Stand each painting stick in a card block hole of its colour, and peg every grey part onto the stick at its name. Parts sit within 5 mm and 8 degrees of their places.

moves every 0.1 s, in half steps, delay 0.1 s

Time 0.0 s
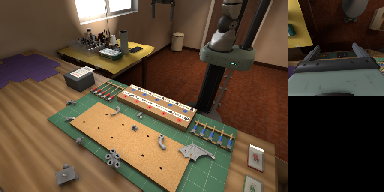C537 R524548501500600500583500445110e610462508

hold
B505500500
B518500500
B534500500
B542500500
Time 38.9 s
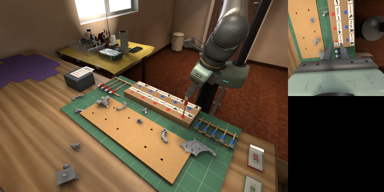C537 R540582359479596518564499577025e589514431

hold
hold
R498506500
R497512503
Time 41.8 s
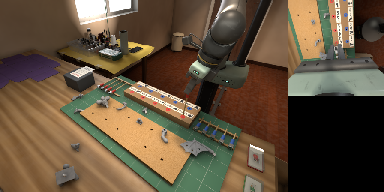C537 R538580361479596517563500577011e588513432

hold
R491498498501496504500
R478498493501492510500
R460498488502486516500
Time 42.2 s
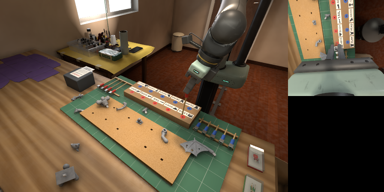C537 R537579360476596517562501579011e588513432

R443498486503480522500
R432498482503478526500
R429498479503476528500
R424500478505476528500
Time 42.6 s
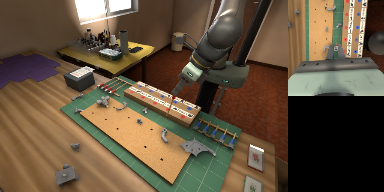C537 R524579357458590514549509587011e588516430

R420504479507476527500
R418506477507476527500
R415508474507476527500
R411512473507476527500
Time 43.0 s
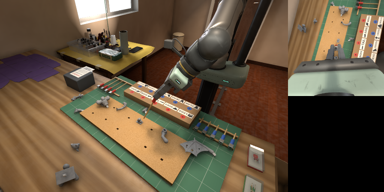C537 R506580352439579510530511595011e585521426

R406514472506474525500
R406518470506472523500
R406520470506470523500
R408522470503470522500
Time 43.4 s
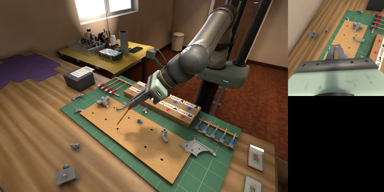C537 R486583346425566500508509599011e579531422

R412524471501470520500
R416526472501468520500
R420528471501468520500
R425528472501470520500
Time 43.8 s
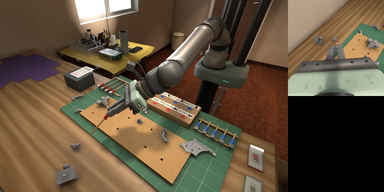C537 R467588339417554483484506598011e571542421

R429530473501470520500
R439534478501474518500
R452538483500480516500
R470538489499486511500
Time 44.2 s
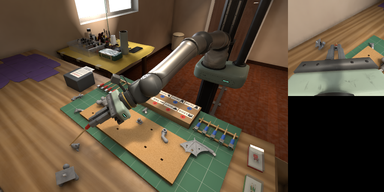C537 R453595334416542467464501593011e562557421

R486536495
R496526501
R500518502
R508510506500500500500
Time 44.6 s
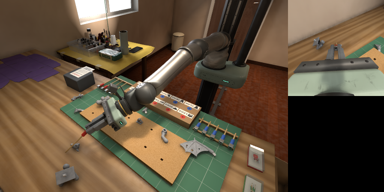C537 R450602333416539463460500591011e559565422

R511506512
R517500518
R518500522
R519500524
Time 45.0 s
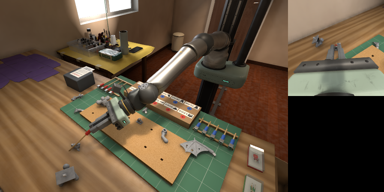C537 R453603336416539462459500591011e563558420

R519500526
R519500526
R519500524
R518500522
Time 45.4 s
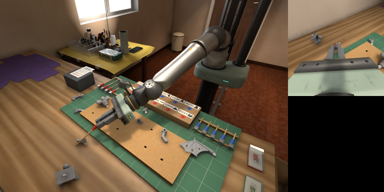C537 R457603342416539462459500591011e573550416

R515496519
R509486512
R504474507
R504464509502496500500
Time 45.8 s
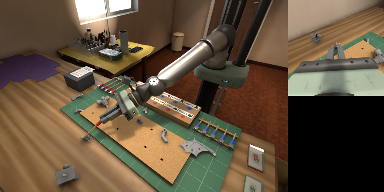C537 R460601345416539463460500591011e580548413

R504458516503488497500
R507462527504480493500
R510472539507474488500e498440532
R513478542507472488500e489440540
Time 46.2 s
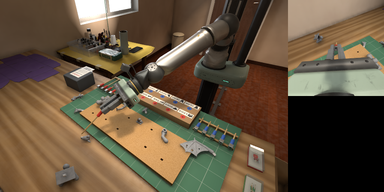C537 R461593350422543455450499586011e581538417

R513482542507472488500e488448540
R512488530506478490500e489464530
R507494519503488495500e492478518
R504498507501494498500e498492509
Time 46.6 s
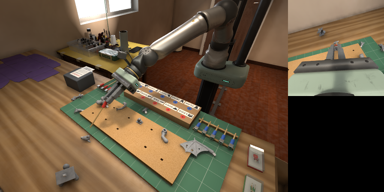C537 R463589358435551444435500576011e579528424

Re499498502
hold
hold
R494502485497500503500
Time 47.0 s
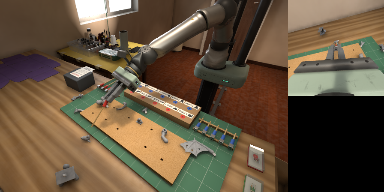C537 R464589358436552443434500575011e579526425

R490504468494498508500
R481506441489496513500
R473506418484496517500
R468508405482494519500
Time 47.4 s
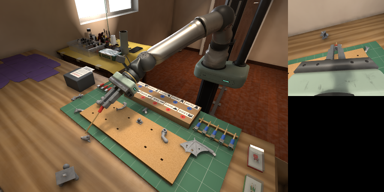C537 R461590349434544439432500574011e577532422

R467508401480494519500
R470510405482494519500
R474516414484494517500
R482522438487496514500
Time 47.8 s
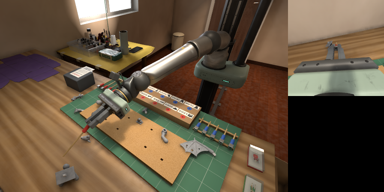C537 R454592328432526432429500571011e569555417

R488530462492498508500
R495528481495498503500
R499524496
R508514498
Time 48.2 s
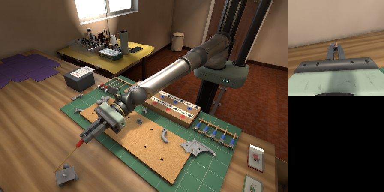C537 R452598321432519429428501569011e560573420

R511508501
R516504504
R522500505
R528500503
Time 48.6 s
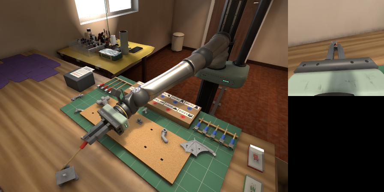C537 R455600321432519429428501569011e565573416

R528498503
R530498505
R530500505
R530500505
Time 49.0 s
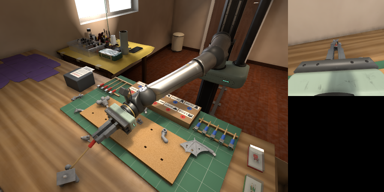C537 R461600322432519429428500569011e575569411

R528500505
R530500503
R530502503
R530500503
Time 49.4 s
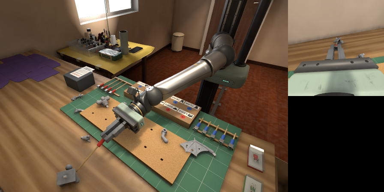C537 R468600323432519429428500569011e583566407

R530500505
R530500505
R530500503
R530500503
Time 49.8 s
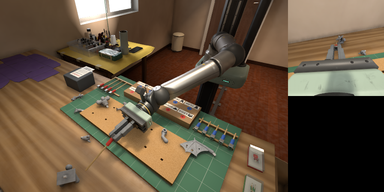C537 R474600324432519429428501569011e591564405

R530500505
R530500505
R528500503
R528500503
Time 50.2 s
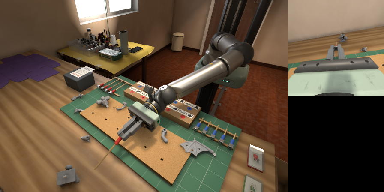C537 R481600325432519429428500569011e599562403

R524498504
R517488502
R509476502502500500500
R507466511503498497500
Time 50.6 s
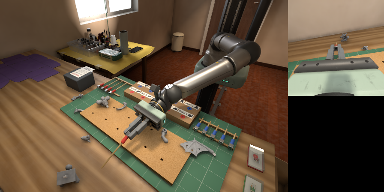C537 R486598325432519429428500569011e604561402

R509462520507494494500
R517466533510490491500
R522474540514490488500
R521484534512490491500
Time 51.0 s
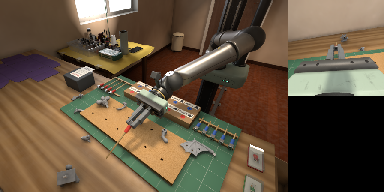C537 R488590331437526427425500566011e604547405

R514490521507494494500
R504496509503498497500
hold
hold
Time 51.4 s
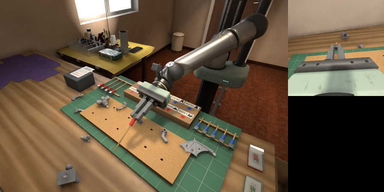C537 R491588335440532427422500563011e604537410

R487504491498500500500
R472506480497500503500
R450510465493502506500
R432508451490502509500
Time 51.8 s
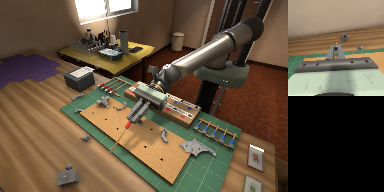C537 R486589332440530426422500563011e601540409

R419512442488504509500
R417514441488504509500
R425516447488502509500
R432520453490502509500
